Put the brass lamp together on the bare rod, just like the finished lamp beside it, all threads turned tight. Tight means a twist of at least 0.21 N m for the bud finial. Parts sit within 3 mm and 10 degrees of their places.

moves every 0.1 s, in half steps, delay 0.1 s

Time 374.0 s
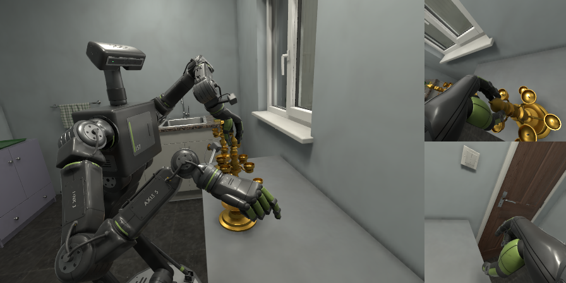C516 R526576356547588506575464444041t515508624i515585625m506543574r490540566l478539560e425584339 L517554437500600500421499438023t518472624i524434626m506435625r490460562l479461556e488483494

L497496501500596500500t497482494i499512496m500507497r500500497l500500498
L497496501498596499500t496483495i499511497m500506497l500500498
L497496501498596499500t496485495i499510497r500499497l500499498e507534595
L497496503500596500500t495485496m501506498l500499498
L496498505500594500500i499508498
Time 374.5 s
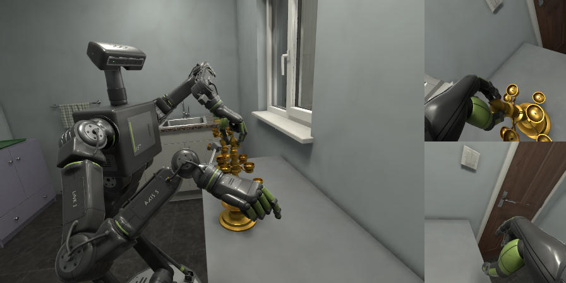C516 R526576356547588506575464444041t515508624i515585625m506543574r490540566l478539560e425584339 L517554436499600500402499522023t519472624i524435625m505435625r490460558l479460553e491489518

L499498504498588499500i498509498r500499499l500499499e506550565
L500498506498558499500t492486496i498508498m500508497
Lt490487496i499506498r500499499l500499499
Lt489490497i499505499m500506498r499499499
Lt490491497i500504499r499499499
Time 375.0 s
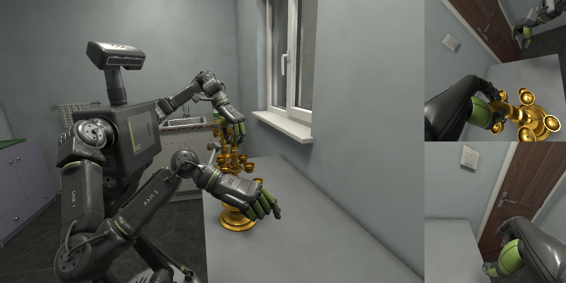C516 R526576356547588506575464444041t515508624i515585625m506543574r490540566l478539560e425583339 L516554436500600499433501574021t520471624i524436625m506433625r490458557l478459551e492498531

Lt494493497i500503499m501505498
L502500507501490503500t498497499i500502499m500502499
L502502507501476503500t502500500i499500500m500499500r501500500
L500502506502448501500t502502500i499498500m499497500
L498502506502420501500t501504500i499496500m500496500e495452439
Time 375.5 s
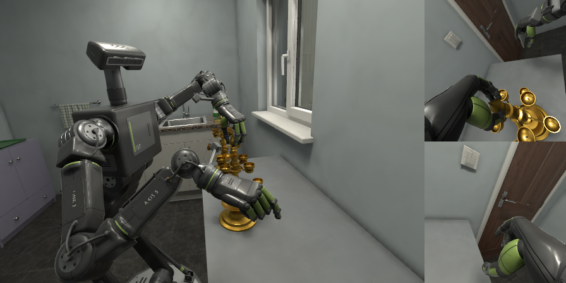C516 R526576356547588506575464444041t515508624i515585625m506543574r490540566l478539560e425583339 L516554436500600499427500569024t519473624i525435625m506432625r490458556l478458551e492497530

L497500501501408503500
L497498501502406501500m500499500
L497498501500406500500i500499500e491464405
L497496501500406500500
L497496501500406500500i500499500r500501501l500500501
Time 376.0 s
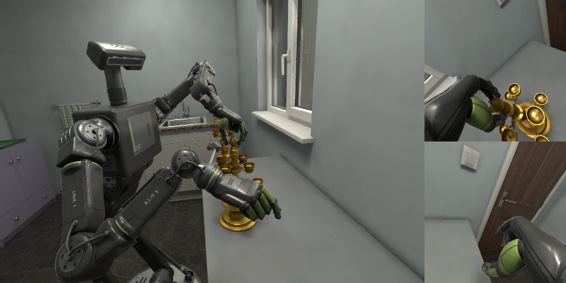C516 R526576356547588506575464444041t515508624i515585625m506543574r490540566l478539560e425584339 L517554437499600499400499495032t520477624i524431625m506429625r491458556l478458551e490486510

L500498500502406501500t498501500i500499500r499500503l500500503
L499500502502406501500t497501500r499501504l500501503e494504416
L499500502500406500500t496501500m501500500r500501507l501502505
L499498502500408500500r500501505l500501503
L499498502500408500500r500501504
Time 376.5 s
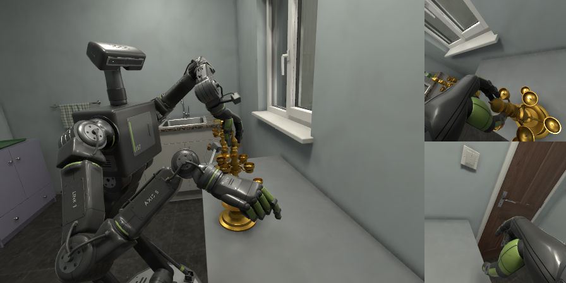C516 R526576356547588506575464444041t515508624i515585625m506543574r490540566l478539560e425584339 L517554436500600500440500420033t517477624i524429626m506429625r490459561l478460555e489485488

L499498502500408500500r500500502l500500502e521550461
L499498504500412500500r500500502e517542468
L499500504500442500500
Ll501500501
L497498503
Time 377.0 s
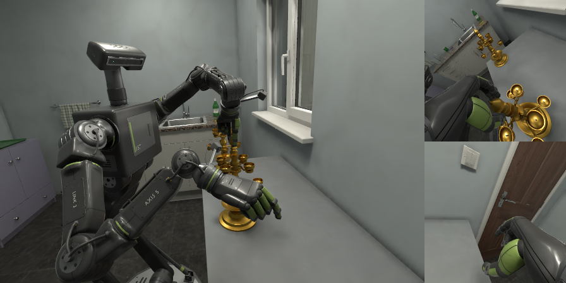C516 R526576356547588506575464444041t515508624i515585625m506543574r490540566l478539560e425584339 L517554436500600500513500401034t516478624i524429626m507429625r490460566l478460558e491493479

hold
Ll500501501
L499498502500500500500
Lt499490500i500511500m500511500
L499500504500504500500t499489500
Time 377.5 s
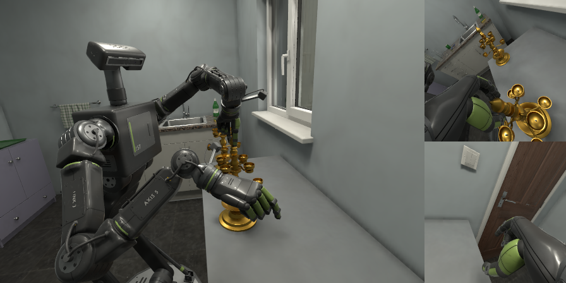C516 R526576356547588506575464444041t515508624i515585625m506543574r490540566l478539560e425584339 L517554436500600500514500401034t516478624i524429626m507429625r490460566l479461559e491494478

L498500506500516500500t500498500i499501499m500501499
L497500501500530500500t502488496i498504497m499504496r500500498l500500499e505502510
L497500501500546500500t502475491i498510496m499509495r500500497l501500497e499490515
L497498503498560499500t502470488i498515495m499513494r500500497e482464515
L496498505498568499500t500472489i498516495r500500497l501499497e478458522
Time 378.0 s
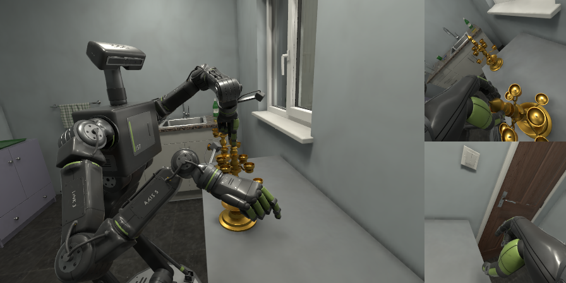C516 R526576356547588506575464444041t515508624i515585625m506543574r490540566l478539560e425583339 L517554436499600500493500400023t517471624i523433625m506433624r490460564l479461558e492492480

L499498504501572498500t498471488i498519494m500514495r500500497
L501496504500560500500t495471488r500500497l500500498
L501496503500532500500t493471488m501511496r500500497l500500498
hold
Lt491470488r500499497l500499498
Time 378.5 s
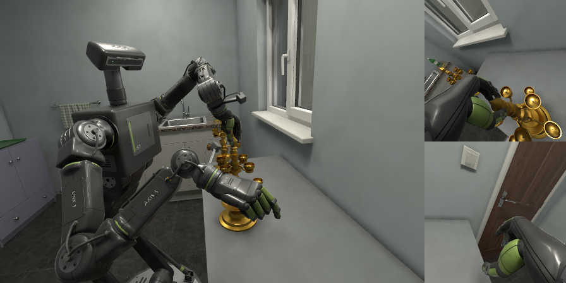C516 R526576356547588506575464444041t515508624i515585625m506543574r490540566l478539560e425584339 L516554437500600500444500417021t523471624i523433625m504437624r490460560l479460554e489486487

hold
L499498502498512499500t490470487i498518494l500499498
L499498502498538499500t490470487r499499499
L499498502498558499500e500488540
L499498502500566500500t490470487i497517495m501512495r500498499l500499499
